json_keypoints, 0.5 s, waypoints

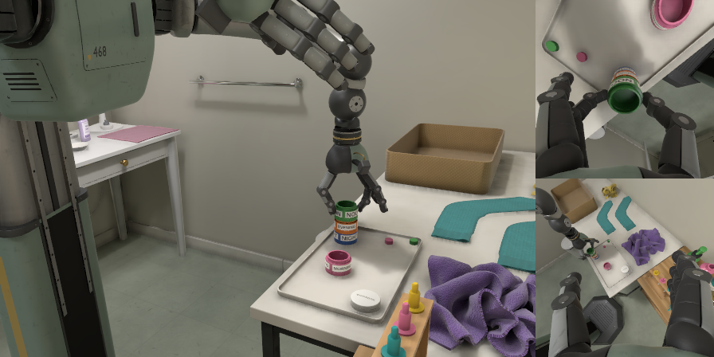R 499 -179 444, 50 56 -66, 68 -73 -10, 126, tips 0 -75 145, 23 74 147, 0 74 147, -23 74 147. L 519 211 88, 1 0 -100, -91 -40 -1, 45, tips 0 32 144, 23 -78 145, 0 -30 146, -23 -84 143. Camera 584 -709 473, -24 91 -33, 97 24 -4
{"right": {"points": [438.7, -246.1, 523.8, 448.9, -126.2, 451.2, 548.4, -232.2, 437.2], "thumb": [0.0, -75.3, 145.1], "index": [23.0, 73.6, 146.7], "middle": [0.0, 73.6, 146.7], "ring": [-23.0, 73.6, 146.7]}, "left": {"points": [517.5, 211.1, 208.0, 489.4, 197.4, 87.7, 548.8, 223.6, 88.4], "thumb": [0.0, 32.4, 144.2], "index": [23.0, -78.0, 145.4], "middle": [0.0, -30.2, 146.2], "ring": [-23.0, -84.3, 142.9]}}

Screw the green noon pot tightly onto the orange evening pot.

{"right": {"points": [438.5, -246.3, 523.8, 448.8, -126.4, 451.2, 548.3, -232.5, 437.2]}, "left": {"points": [515.5, 210.0, 201.5, 492.5, 214.8, 81.2, 541.4, 204.5, 81.8], "thumb": [0.0, 7.3, 136.7], "index": [23.0, -77.9, 145.4], "middle": [0.0, 8.0, 130.2], "ring": [-23.0, -88.8, 139.8]}}
